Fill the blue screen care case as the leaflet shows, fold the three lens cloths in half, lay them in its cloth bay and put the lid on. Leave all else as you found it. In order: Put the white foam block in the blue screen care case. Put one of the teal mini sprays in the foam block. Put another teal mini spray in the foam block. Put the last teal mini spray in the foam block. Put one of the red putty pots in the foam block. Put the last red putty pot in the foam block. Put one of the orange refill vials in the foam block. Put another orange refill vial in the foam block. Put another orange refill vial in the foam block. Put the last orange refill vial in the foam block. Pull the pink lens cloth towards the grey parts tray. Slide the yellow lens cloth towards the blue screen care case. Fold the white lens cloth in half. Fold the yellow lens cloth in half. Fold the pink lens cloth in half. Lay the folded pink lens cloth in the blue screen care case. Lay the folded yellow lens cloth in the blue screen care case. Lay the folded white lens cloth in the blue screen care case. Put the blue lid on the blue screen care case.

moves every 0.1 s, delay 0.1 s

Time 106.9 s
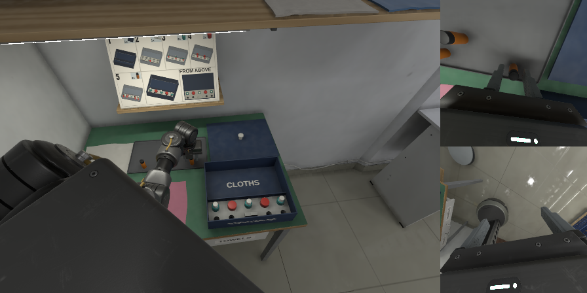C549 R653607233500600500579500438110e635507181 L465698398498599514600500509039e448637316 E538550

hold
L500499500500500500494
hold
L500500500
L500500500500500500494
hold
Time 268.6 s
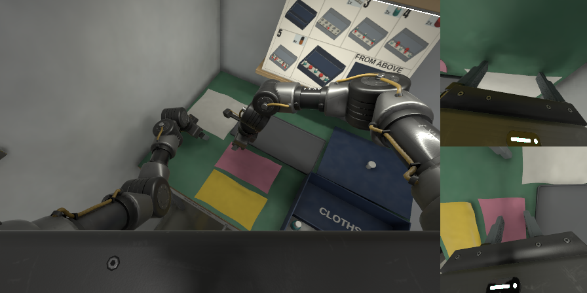C559 R514676357480597515537493593042e580582326 L474693383527590534424498565102e452627288 E500560

L501491500501510505500
L501493501501511505495
L501495501501513506500
L501497500501515506494
L501498500501516506500
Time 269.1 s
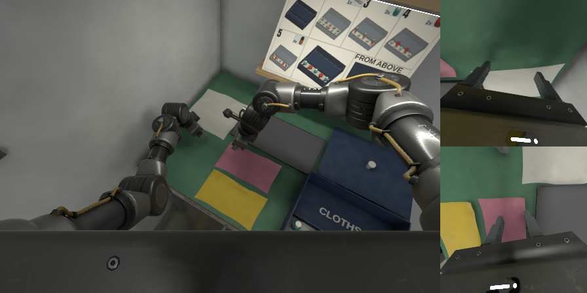C559 R514676357480597515537493593042e580582326 L474689383526591531438491578088e450627290 E500560

L501498501501517506495
L501498501501517507500
L501498501501517507495
L502498501501517507500
L502497502501517507495
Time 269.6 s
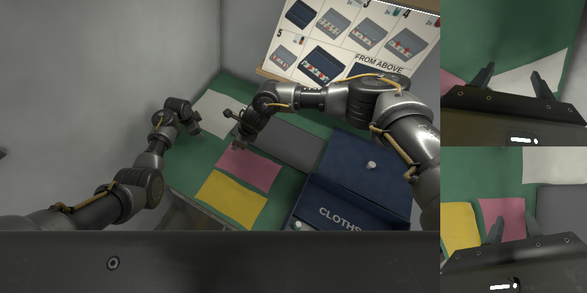C559 R514676357480597515537493593042e580582326 L475688384523594526462484591077e447624294 E500560

L502498502501517507500
L501498502501516507495
L501498501501516507500
L501498501501517507495
L501497502501517506500e494491512
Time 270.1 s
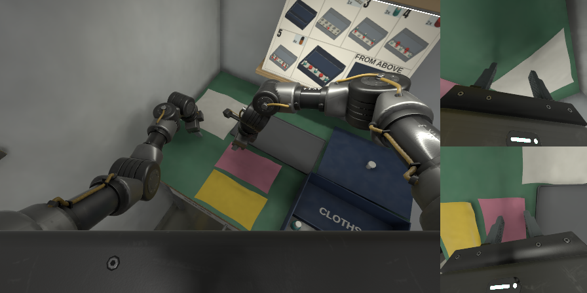C559 R514676357480597515537493593042e580582326 L476687384519596522490479597062e445621299 E500560

L501498502501517506495
L501498502501517507500
L502498502501517507495
L502497502501516507500
L501498502501516506495
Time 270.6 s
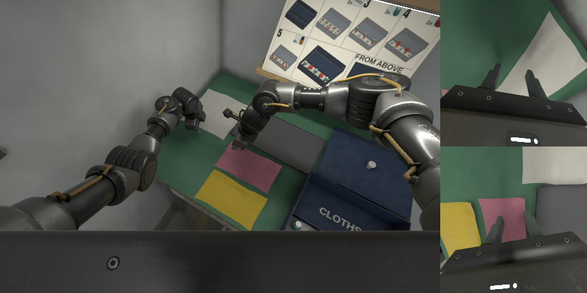C559 R514676357480597515537493593042e580582326 L476686386514597520520478595052e444617304 E500560

L501498502501516506500
L501498502501516506497
L501498501501514506500
L501498502501512505500
L501499501500509504500
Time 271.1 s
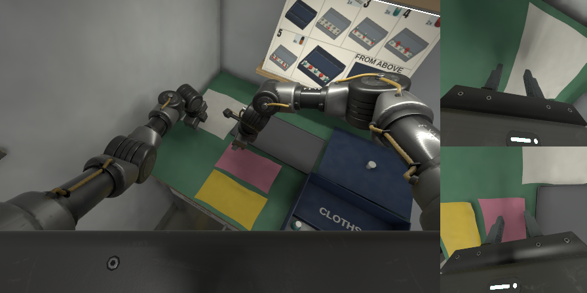C559 R514676357480597515537493593042e580582326 L477685386509598519545480587044e444613308 E500560

L501499501500506502500
hold
hold
hold
hold
R500499500e501501501 L500499499e498504500
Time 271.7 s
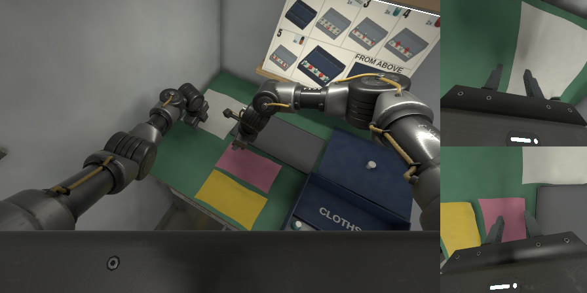C559 R514676357480597515537493593042e580582326 L477685387507598518552481583044e444611310 E500560

Re502503502 Le497509500
Re503504502 Le497514499
Re503505503 Le499516498
Re504506503 Le500518498
Re504507503 Le500521498
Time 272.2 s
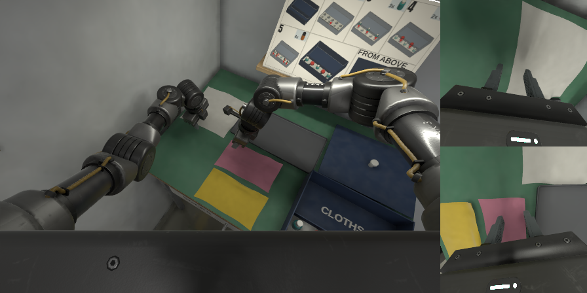C559 R514671357480597516537493593042e581579327 L477681387507598518552481583044e443611309 E500560

Re504508503 Le501523499
Re504509504 Le503524499
Re504509504 Le504524499
Re503509503 Le505524499
Re503508503 Le506523500
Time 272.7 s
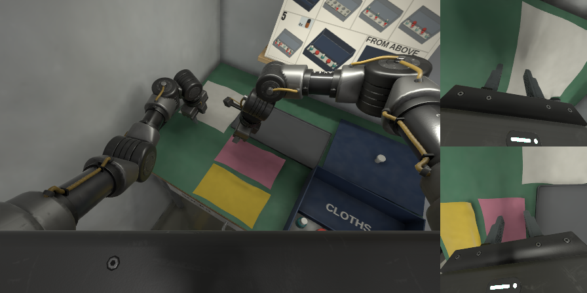C559 R514661357480597516537493593042e583572328 L477670387508598518552480583044e444611308 E500560

Re503508503 Le507522500
Re502508503 Le508522500
Re502509503 Le509521501
Re502509502 Le509520501
Re502508502 Le508517501
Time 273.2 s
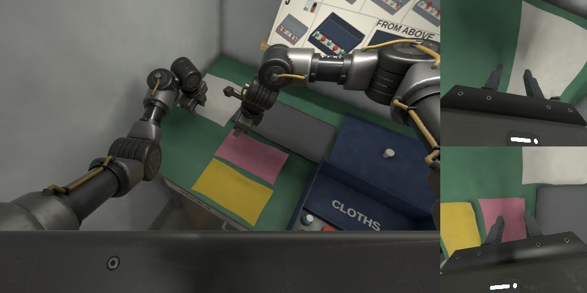C559 R514650357480597516537493593042e584565330 L477659387508598518552481583044e447611308 E500560

R500500500e501506502 L500500500e507514501
Re500504501 Le506511501
Re500504501 Le504509501
hold
R500501500
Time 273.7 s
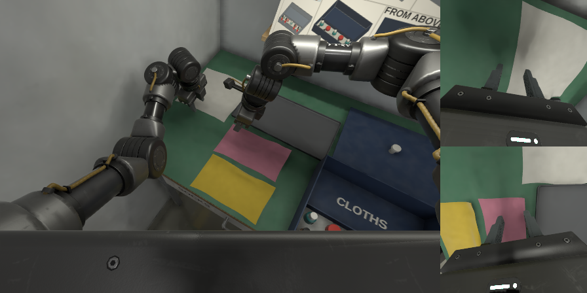C559 R514643357480597515537493593042e585561331 L477652387508598518552481583044e450611308 E500560

L500500500
hold
hold
L502503503498500501500
R500500500 L503505506496500502497
L505507509494499503500
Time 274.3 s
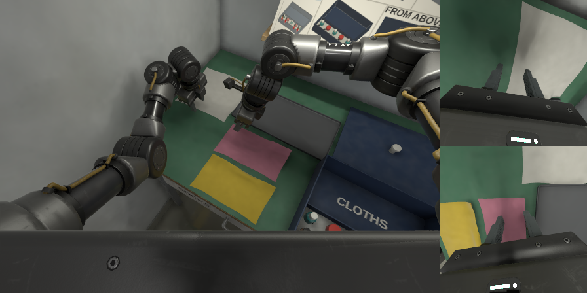C559 R514643357480597515537493593042e585561331 L477652387507598517552481583044e450610309 E500560

L506508510493499503500
L507508510492498503500
L506508510492499503500
L506507509493499502500
L503506506494499502500
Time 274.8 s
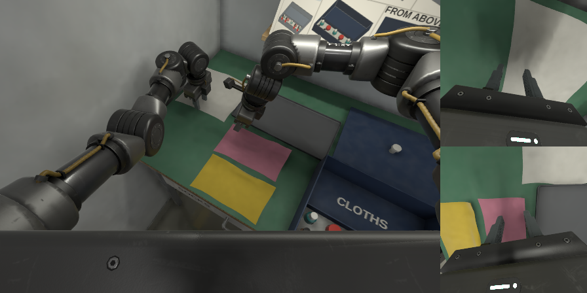C559 R514643357480597515537493593042e585561331 L480656391502600505551494586041e451597319 E500560

L502506504
L501506502
L501507502
L500507501
L500508500
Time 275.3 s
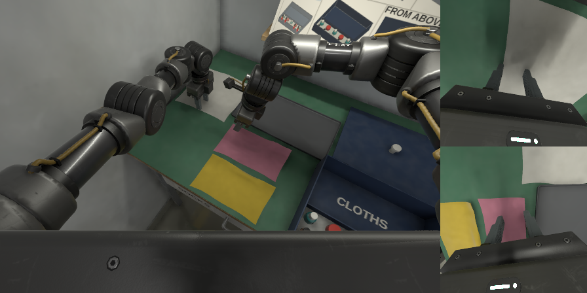C559 R514643357480597515537493593042e585561331 L481659393500600500550500587041e454585325 E500560

L500508500
hold
hold
L500502500500500500497
L500502501500500500490
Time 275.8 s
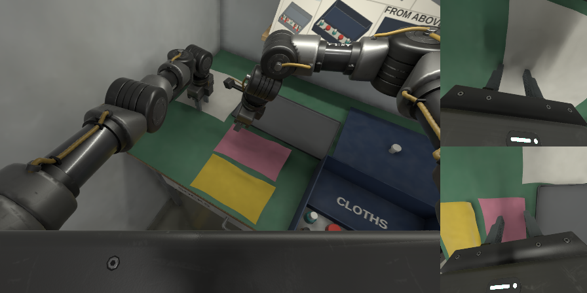C559 R514643357480597516537493593042e584561331 L481662394500600500550500587042e455583325 E500560

L500502500500500500497
L501502500500500500508
hold
hold
hold
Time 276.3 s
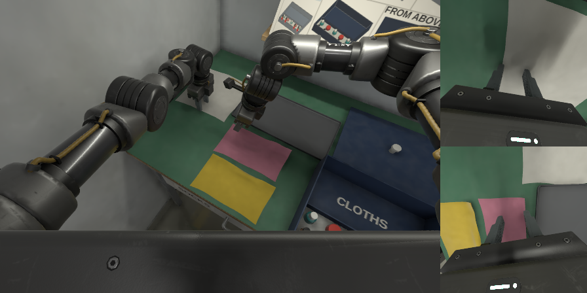C559 R514643357480597515537493593042e585561331 L481662394500600500550500587041e456582325 E500560

L500502499500500500495
L500502500e498507498
hold
hold
hold
L500502500500500500495
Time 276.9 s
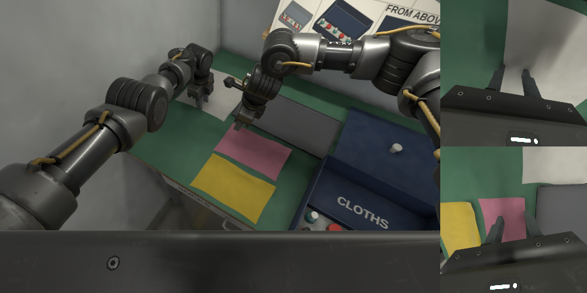C559 R514642357480597516537493593042e585561331 L481661394500600500550500587037e455583325 E500560

hold
Le501505498
hold
L501502500500500500494
L501502501
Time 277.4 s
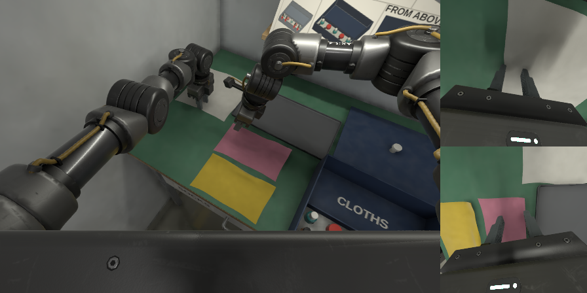C559 R514642357480597516537493593042e585561331 L481661394500600500550500587027e456584325 E500560

hold
hold
hold
L500502500501500500495
L500502501
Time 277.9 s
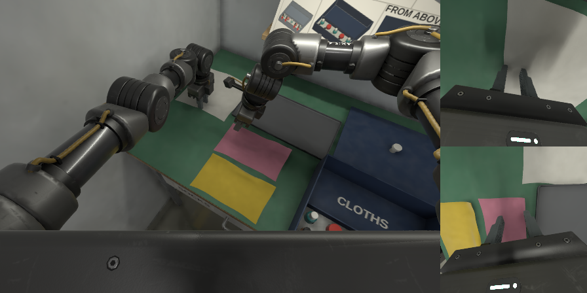C559 R514642357480597516537493593042e585561331 L481661394500600500550500587022e456583325 E500560

Le500503499
hold
hold
hold
L500502501500500500495e501501499
Le502501499
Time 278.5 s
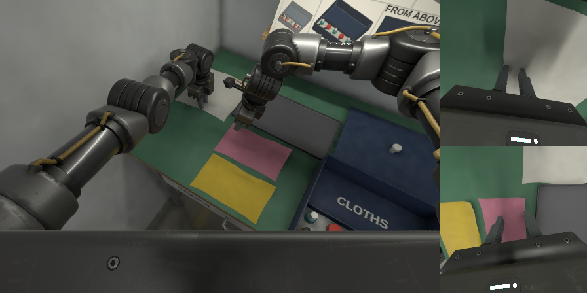C559 R514642357480597516537493593042e585561331 L481661394499600500550500587022e456584325 E500560

L501502501
hold
hold
hold
L500502501500500499494
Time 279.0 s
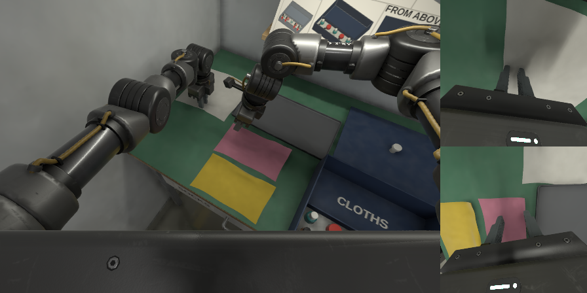C559 R514642357480597516537493593042e585561331 L481661395499600500550500587018e457583325 E500560

Le501503499
L501502501500500500493
L501502501500500500493
L501502501500500500495
Le501501498
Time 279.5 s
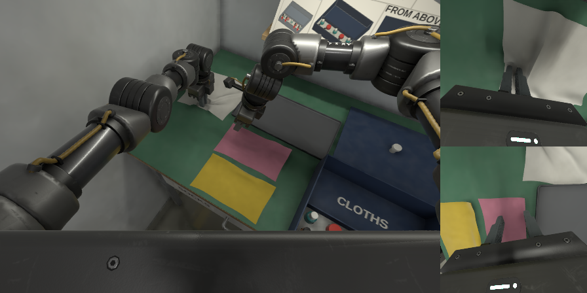C559 R514642357480597516537493593042e585561331 L481661395500600500550500586008e458582325 E500560

hold
hold
hold
hold
L500502499500500500514
L499502497500500500521
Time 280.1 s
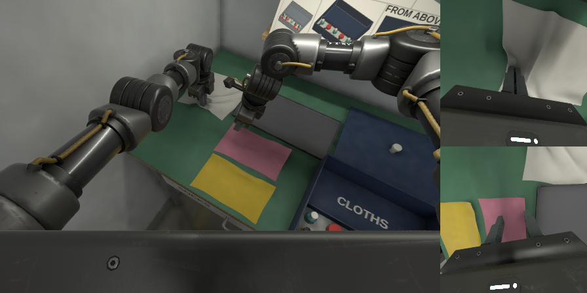C559 R514642357480597516537493593042e585561331 L481661395500600500550500587002e458582325 E500560

L498502495
L497502494500500500525
L497502494
L497502494500500500508
L497502494
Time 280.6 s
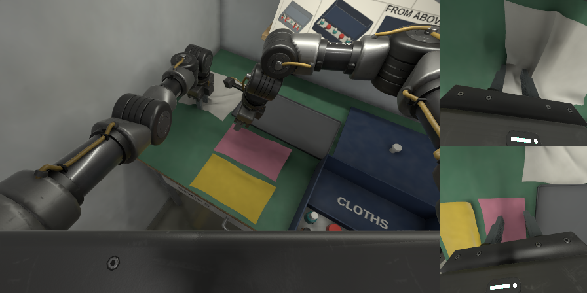C559 R514642357480597515537493593042e585561331 L481661393500600500550500587031e456591321 E500560

L496501494500500500503
L496499495
L496496497501500501500
L496490499503500502500
L494486500505500503496
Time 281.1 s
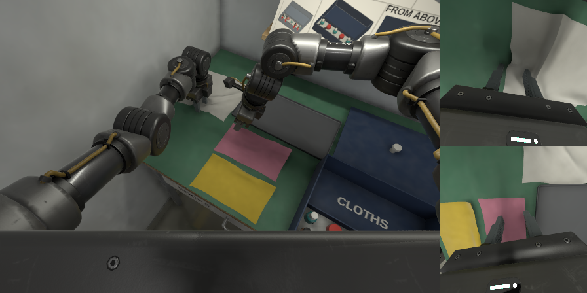C559 R514642357480597515537493593042e585561331 L480660391500600501550499587041e455597318 E500560

L488485503505500503500
L482488506505500504491
L476490509506499505500
L475492510506499506497
L478494509505499505500
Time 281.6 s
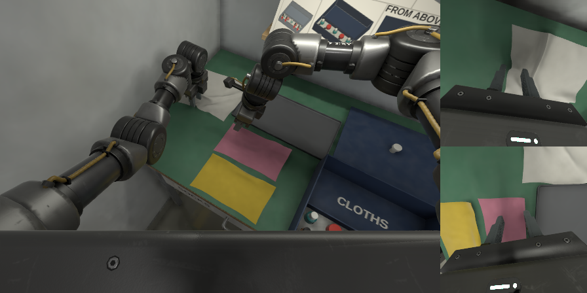C559 R514642357480597515537493593042e585561331 L473654393494599510550495586032e451603315 E500560

L484496506503500504500
L491498503502500502500
hold
hold
hold
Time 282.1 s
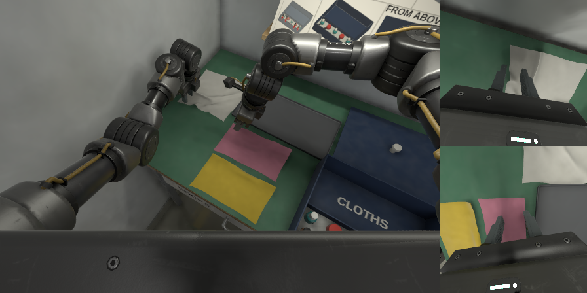C559 R514642357480597515537493593042e585561331 L466653396488598515550493586029e446604315 E500560

R497502505500501500500 L500500501500500501500
R493505511499502500500 L499500503500500502504
R488508518499503501500 L497501505500500503500e498490507
R485511524498504501500 L496502506500500503507
R481513530498505501500 L495502507500500504500
R479515534498506501500 L495502507499500505503
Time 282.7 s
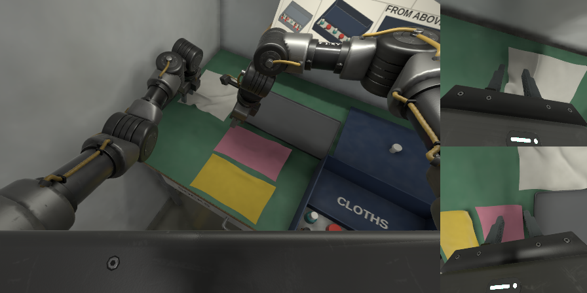C559 R511645363480597515540495591042e579562332 L466653398485598515550495586036e446601317 E500560

R478516535498506501500 L495502507499500505500
R479515534498505501500 L495502506500500505500
R482514529498504501500 L496503506500500504500
R486513522499504501500 L496504505500500503500
R490514514 L498507505
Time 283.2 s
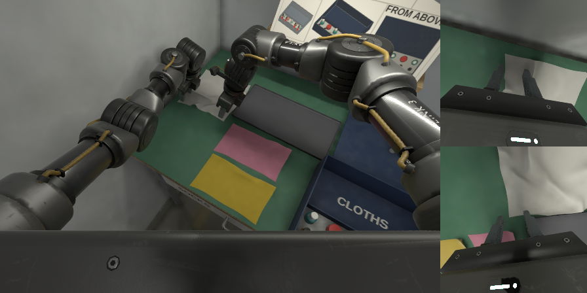C559 R501652379479597512548500588042e559566332 L463655401477596514550499586039e447595321 E500560

R494516509 L498511503500500501500
R497514505 L499510502
R498511502 L499509501
R499509500 L499508501
R500507500 L500507500
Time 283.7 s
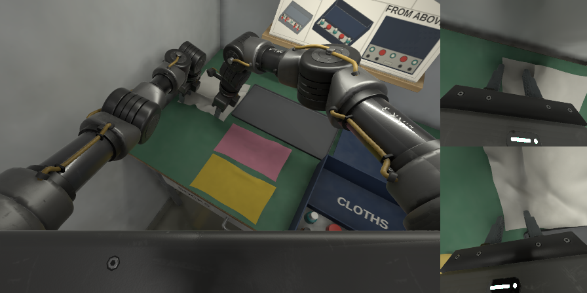C559 R498659383479597512550500587042e549570330 L462659402476596514550500586039e450590323 E500560

R501504500
hold
R500502500500500500497 L500502500
R500502500500500500496
R500502500500500500509
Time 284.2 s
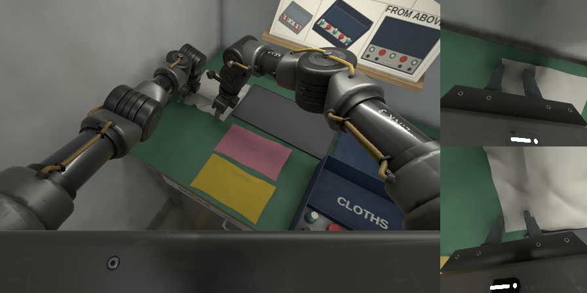C559 R498660383479597512550500587042e549571330 L462660403476596514550500586039e451588324 E500560

hold
hold
hold
R500502500500500500496 L500502500500500500497
hold
hold
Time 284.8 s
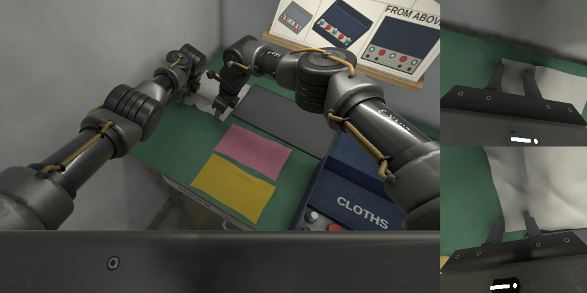C559 R498660383479597512550500587041e549571330 L462660403476596514550500586037e451588324 E500560

L500502500500500500497
hold
hold
R501502501500500500497
hold
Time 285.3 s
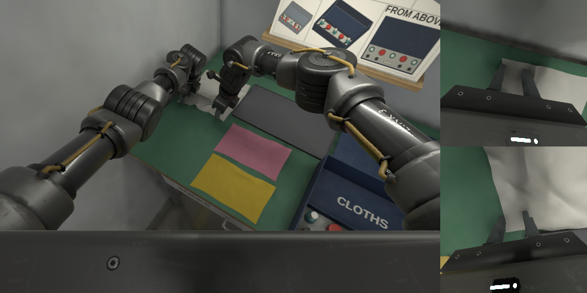C559 R498660383479597512550500587035e549571331 L462660403475596514550500586034e451588324 E500560

R501502501500500500497 L500502500500499499497
hold
R500502500500500499497 L500502500500500500497
hold
R500502500500500500497 L501502501500500500497
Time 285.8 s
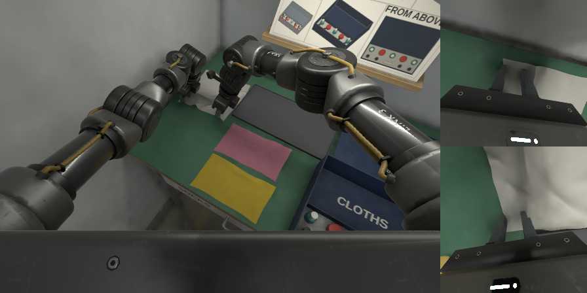C559 R498660383479597512550500587030e549571331 L462660402476596514550500587029e451589324 E500560

hold
R501502501500500500497
hold
R501502501500500500497 L500502501500500500495
hold
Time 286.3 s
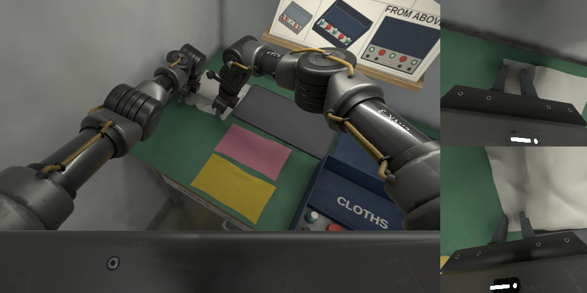C559 R498660383479597512549500587023e549571331 L462660403476596514550500587023e451588324 E500560

R501502501500501500497 L500502501500500500497
hold
hold
hold
R501502501500500500497 L500502500500500500497
hold
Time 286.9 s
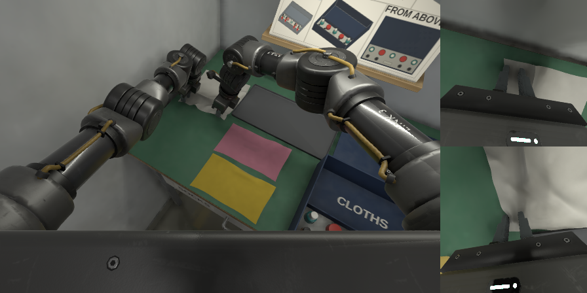C559 R498660383479597512550500587020e549571331 L462660403475596514550500587020e452588324 E500560

L500502500500500500497
R500502501500500499497
R500502501500500499494 L500502500500500499497
hold
L500502500500500500497
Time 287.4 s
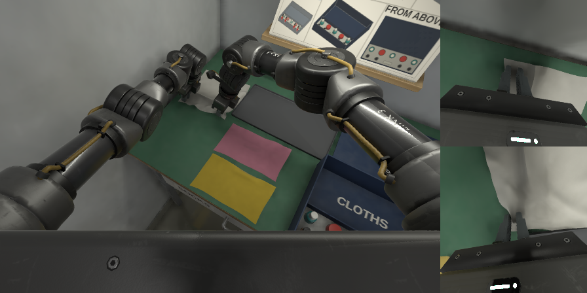C559 R498660383479597512550500587013e548571330 L462660403476596514550500587013e451588324 E500560

hold
R501502500500500500494 L500502501500500500495
R501502500500500500494 L500502501500500500495
hold
R500502501
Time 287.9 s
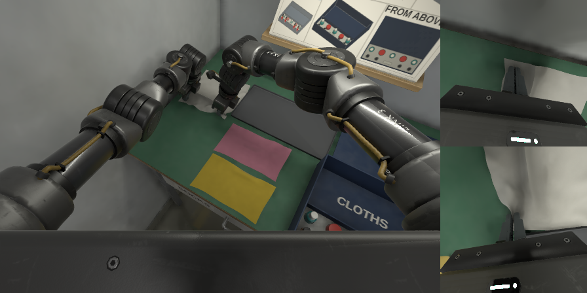C559 R498660383479597512550500587005e548571331 L462660403476596514550500587001e451588324 E500560

hold
hold
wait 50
R500501500 L500502500
R499501499 L499503499
R499500497 L498503498
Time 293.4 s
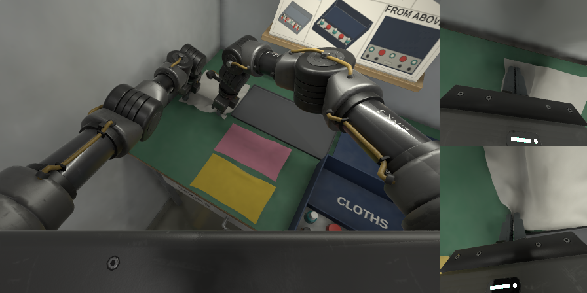C559 R498660383479597512550500587005e548571330 L462660403475596514550500587001e451588324 E500560

R498500496 L497503496
R498500496 L497503495
R497500496 L496503494
R497500495 L496503494
R497500495 L496503494
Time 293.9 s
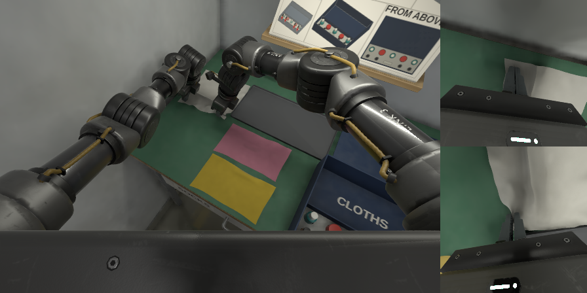C559 R497660382479597512550499587005e550571330 L462660401476596515550499586000e448593322 E500560

hold
L497503497
hold
hold
L499498499498500499517
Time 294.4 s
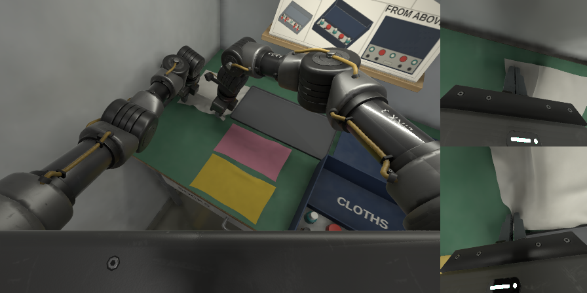C559 R497660380479597512550500587005e550571330 L461660400476596515550499586000e447596321 E500560

L501494499498500497524
L504491500497500496500
L507492500497500495523
L510494500496500494500
L512498499496500493507
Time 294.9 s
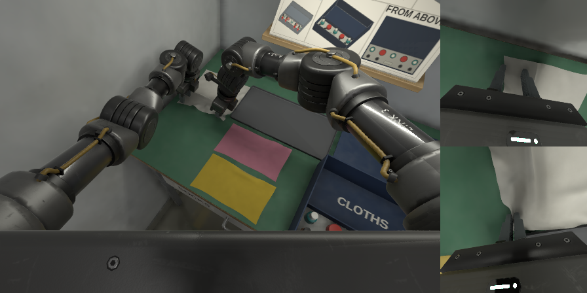C559 R497660380479597512550500587005e550571330 L463658400481598511550500586032e448594322 E500560

L512500499496500493500
L511501499496500493500
L508502499497500495500
L506503500498500496500
L503505500
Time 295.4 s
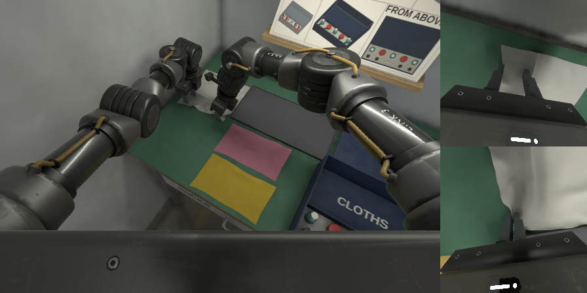C559 R497660380479597512550500587005e550571330 L468658400491599505550500586040e450587324 E500560

L501506501
L500507500
L500507500e507486504
Le506490503
hold
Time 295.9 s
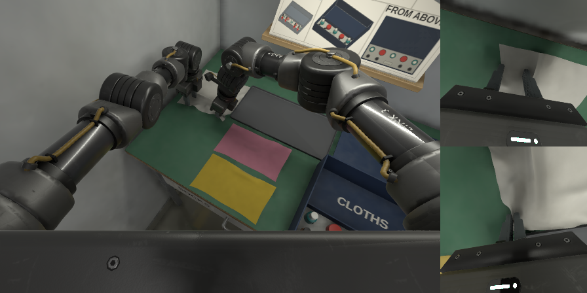C559 R497660380479597512550500587005e550571330 L468661400493600504550500586040e453581326 E500560

R500500500
hold
hold
L500502500500500500497
hold
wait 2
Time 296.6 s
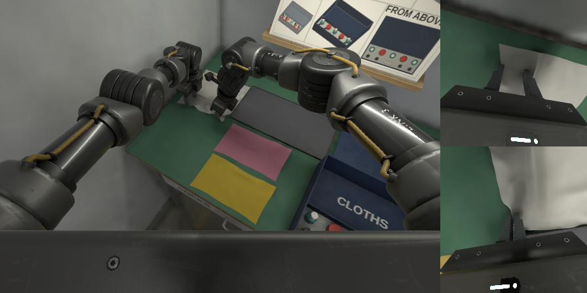C559 R497660380479597512550500587005e550571331 L468661400492600504551500586038e454580327 E500560

L500502500500499500497
hold
hold
hold
L500502500500500500497
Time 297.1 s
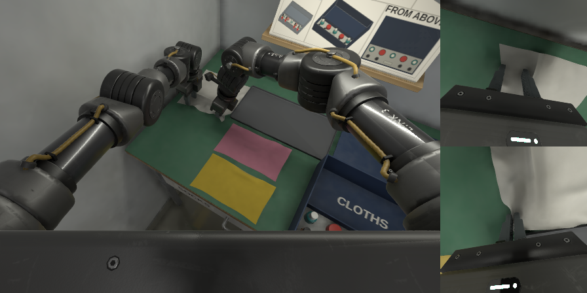C559 R497660380479597512550500587005e550571331 L468661400492600504550500587035e454580327 E500560

hold
L500502500500500500497
hold
L500502500500500500497
hold
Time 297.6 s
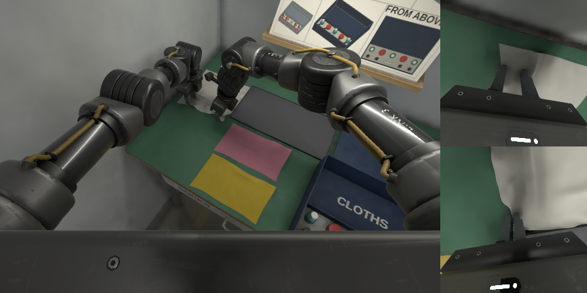C559 R497660380479597512550500587005e550571331 L468661400492600504550500587030e454580327 E500560

L500502500500500500497
hold
L500502500500500500497
hold
L500502500500500500497
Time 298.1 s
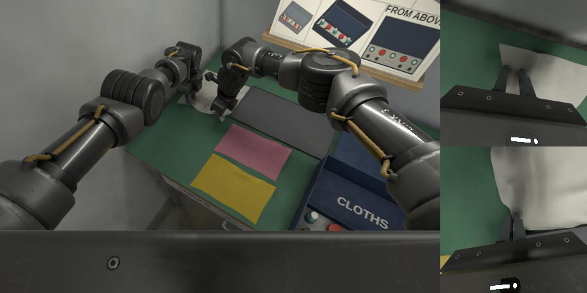C559 R497660380479597512550500587005e550571331 L468661400492600504550500587023e454580327 E500560

hold
L500502500500500500497
hold
L500502499500500500497
hold
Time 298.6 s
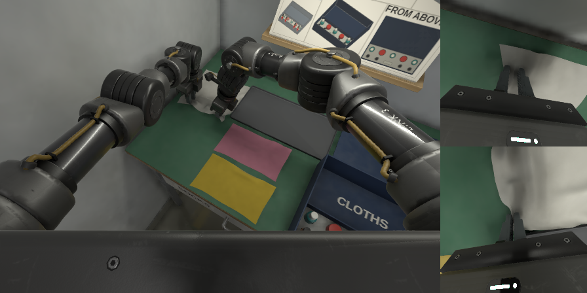C559 R497660380479597512550500587005e550571331 L468661400492600505550500587018e454580327 E500560

L500502499500500500496
hold
hold
hold
L499502499500500500494
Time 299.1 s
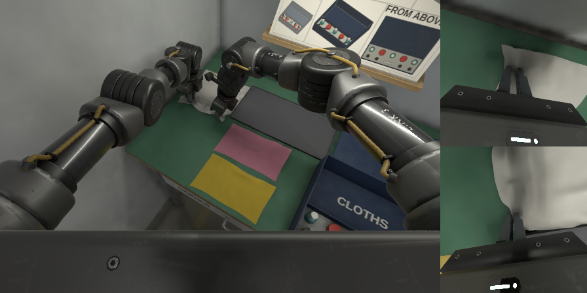C559 R497660380479597512550500587005e550571331 L469661400492600505550500586012e454580327 E500560

L499502499500500500494
L499502499500500500495
hold
hold
hold
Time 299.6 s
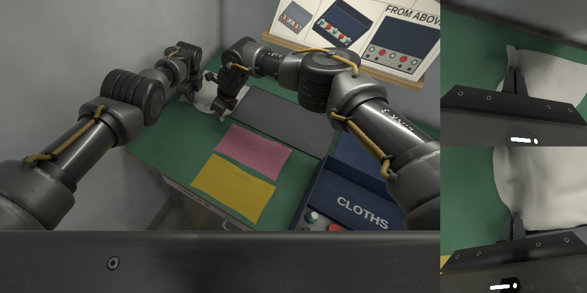C559 R497660380479597512550500587005e550571330 L469661400492600505550500586002e454579327 E500560

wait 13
Le498508499
L499502499
R499499498 L498501500501500500500e496528489
R499497495 L496498496502500499500e492549478
R498495492 L494495491504499499500
